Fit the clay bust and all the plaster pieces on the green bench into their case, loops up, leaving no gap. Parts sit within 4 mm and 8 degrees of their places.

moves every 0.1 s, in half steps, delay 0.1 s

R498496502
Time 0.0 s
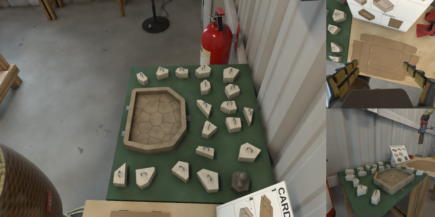C553 R476633248500600500523500403132e407489274

B501503500
B505511500
B509523500
B514535500
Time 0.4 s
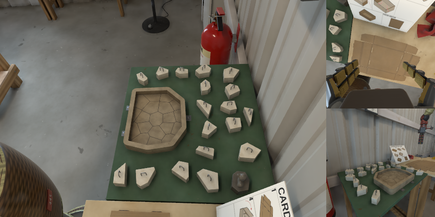C553 R476633249500600501523501403132e408489276

R498496512 B518545500
B522553500
B524560499
B525564499
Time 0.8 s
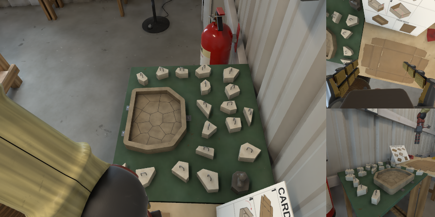C553 R480633274500600500523500403132e412489300

B526565500
B525563500
B524560500
B522554500
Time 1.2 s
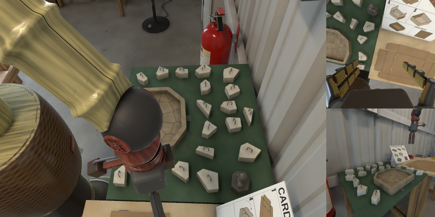C553 R484633301499600500523500403132e416490327

B519547500
B514537500
B510525500
B505513500
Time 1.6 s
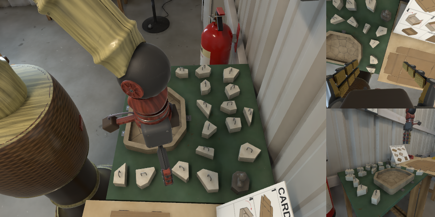C553 R486633318499600500523500403132e417489341

hold
hold
hold
hold
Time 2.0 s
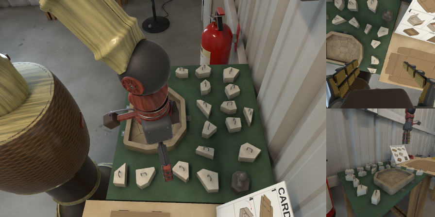C553 R486633318500600501523501403132e418489345

hold
hold
hold
hold
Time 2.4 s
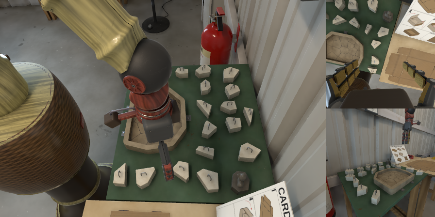C553 R487633319499600500523500403132e418489345

R504498518500494500460
R513502540500486500460
R527514575500474500460
R538526599500464500500
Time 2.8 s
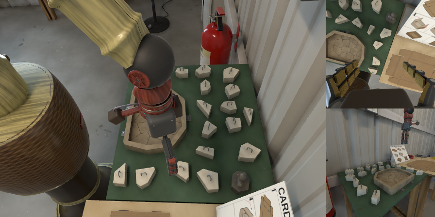C553 R488634323499600500529500404132e419490346

R544536617500458498500
R548540623500454498460
R546542625502454498460
R548540625502454498460
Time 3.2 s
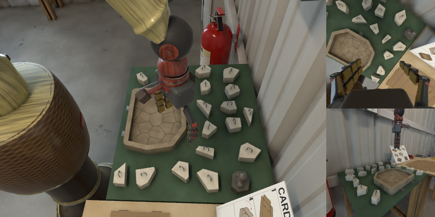C553 R499643350499600499559500419109e430496358

R546540625502454498460
R548542625502454498460
R547542627502454498460
R548542625502452498460
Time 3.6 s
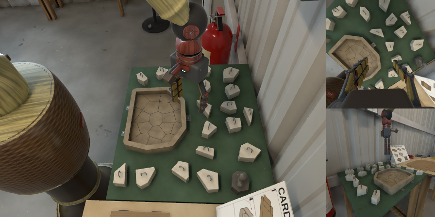C553 R508651372499600499579500439076e438501367

R548542625502452498460
R548542623504454498460
R548542619504454498464
R546540613502454498500
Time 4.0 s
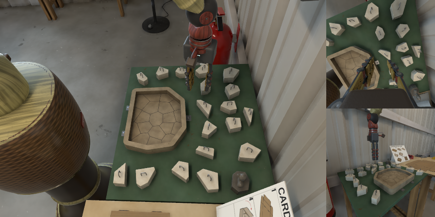C553 R517660398499600499595500468040e447512380

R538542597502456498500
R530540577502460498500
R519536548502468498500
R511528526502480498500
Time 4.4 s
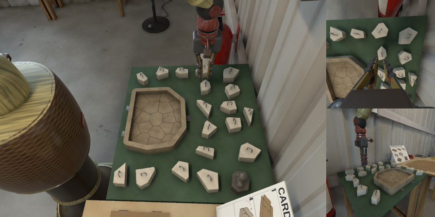C553 R525670418500600499600500499017e455526394

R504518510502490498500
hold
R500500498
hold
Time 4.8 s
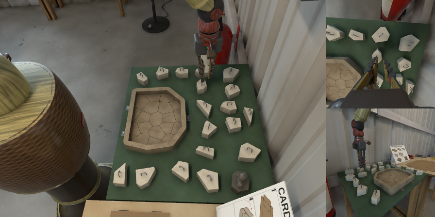C553 R526673419500600499600500504017e456528395

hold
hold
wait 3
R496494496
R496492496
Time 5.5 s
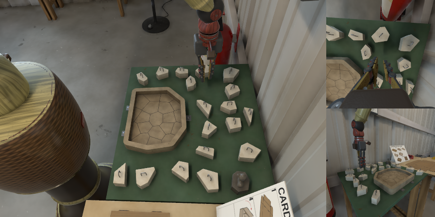C553 R526673419500600500600500503017e456528395

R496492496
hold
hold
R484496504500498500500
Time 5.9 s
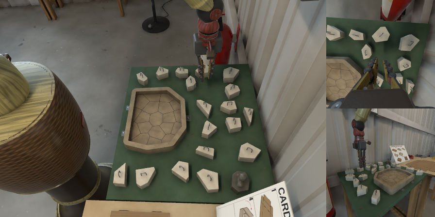C553 R526672419500600500600500503017e456528395

R466498513502494500500
R446500523502490500500
R437504527500490500500
R442512523500490500500
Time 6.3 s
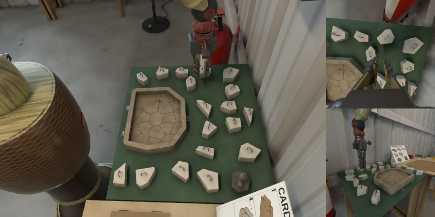C553 R518673422500600500600500508017e452524397

R460516515
R480516506502496502500
R492512500
R498514498
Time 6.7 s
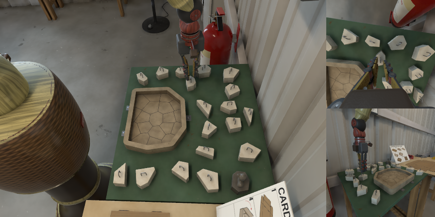C553 R511677425500600500599500512017e451525399

R498518498500500500483
R496522498
R498518498
R498510498
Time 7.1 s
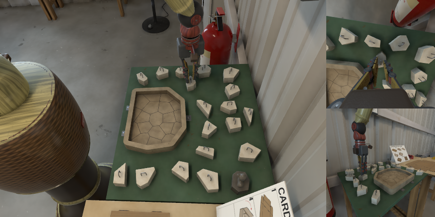C553 R511681425499600500599501512017e453528400

hold
hold
hold
hold
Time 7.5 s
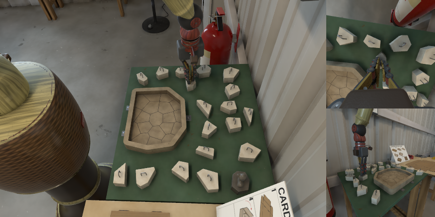C553 R511682425500600500599500512004e453529400

hold
hold
R494476488500516500500
R491456474500538500500
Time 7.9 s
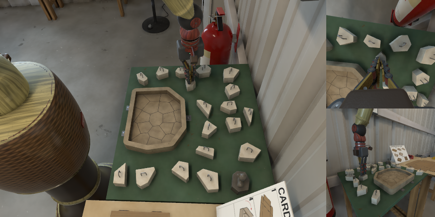C553 R511682425500600500599500512003e453528400

R483434456500566498500
R475430441500590500500
R471446433500606502500
R471470429500612502500
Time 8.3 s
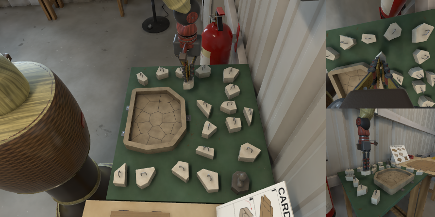C553 R508670416501600500592499462003e446516392

R471492427500614502500
R473494427500616500500
R469496427500616502500
R469496427500616502500
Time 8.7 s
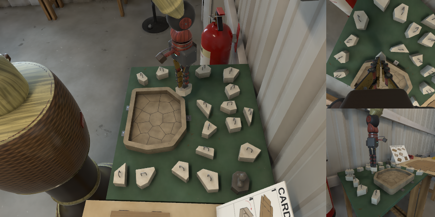C553 R502668402500600500536500407003e444512384

R469496427500616500500
R469496427500616500500
R469496427500614500500
R469496429500614502500
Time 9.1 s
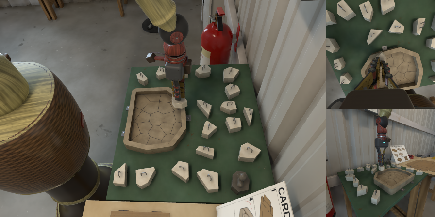C553 R497668388500600501457501410003e442509376

R471498429500616502500
R471498429498616502500
R469496429498616502500
R471496431498614500500
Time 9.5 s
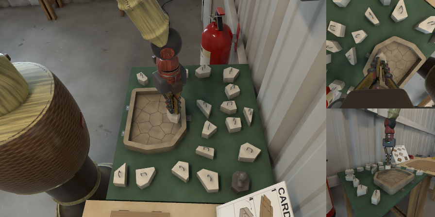C553 R492668375500600501409500459003e441508370

R475500441500610500500
R479506452500602500500
R485512468498580500500
R490516482498556500500
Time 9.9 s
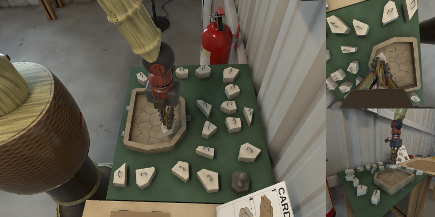C553 R487669363500600501406499534003e439507363

R494512492498530500500
R498506498
hold
Re512500498
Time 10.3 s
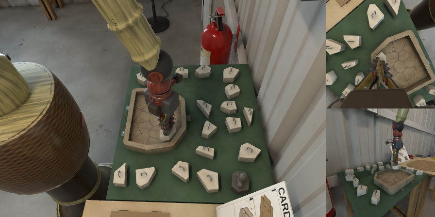C553 R486672360500600500418500558003e441509362

hold
hold
hold
hold
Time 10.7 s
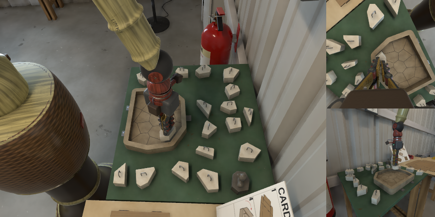C553 R486672360500600500418500557003e441509361

hold
R496498502
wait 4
R498500500
R498506500
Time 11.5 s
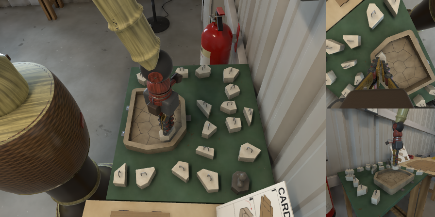C553 R486673361500600500418500557003e441509362

R498510500
R500510500
R500508500
R498508500
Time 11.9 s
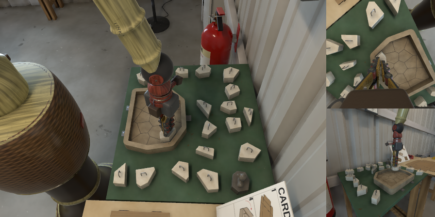C553 R486675361500600500418500557003e443511362

R498508498
R498508498
R500508498
R500508498
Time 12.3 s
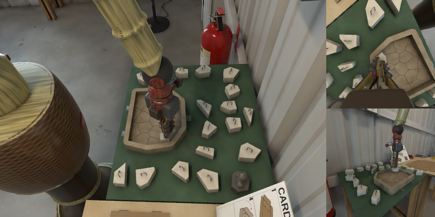C553 R486677361500600500418500557003e444512361

R498508498
R498506500
R498506500
R498502500
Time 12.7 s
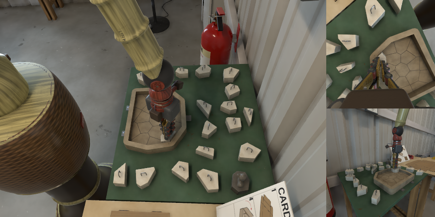C553 R487679360500600500418500557003e446514361

R498496500
hold
hold
hold
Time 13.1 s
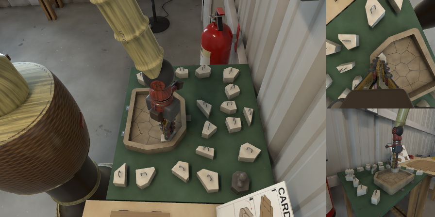C553 R487679360500600500418500557003e445514361

hold
hold
R498498500500500500512
hold
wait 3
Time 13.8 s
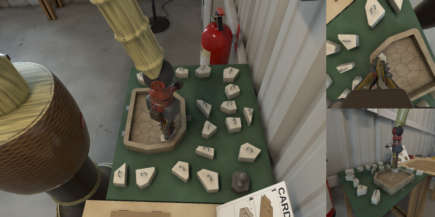C553 R487679360499600500418500557007e446514361

R498496500
hold
hold
hold
hold
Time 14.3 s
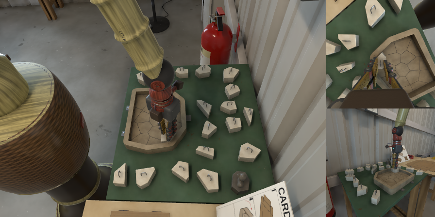C553 R487679360500600500418500557018e445514361

R498482500
R496468502
R494460512500496500500
R487464530500488500500
R479476562500474500500
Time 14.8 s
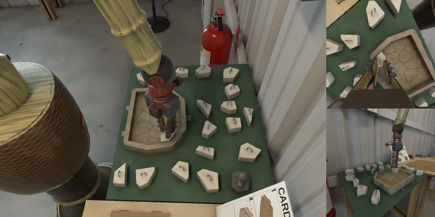C553 R486674362500600500417500556018e441509363

R468488591500462500500
R458498617500452500500
R455498629502446500500
R451498633502444500500
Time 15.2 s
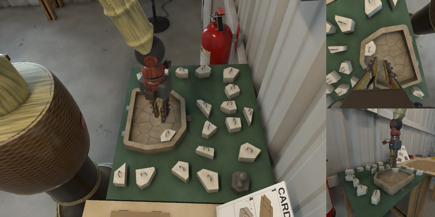C553 R479672381500600499405500531018e437507377

R451496631502444502500
R451498629502444502500
R453498629504444502500
R455498627504444500500
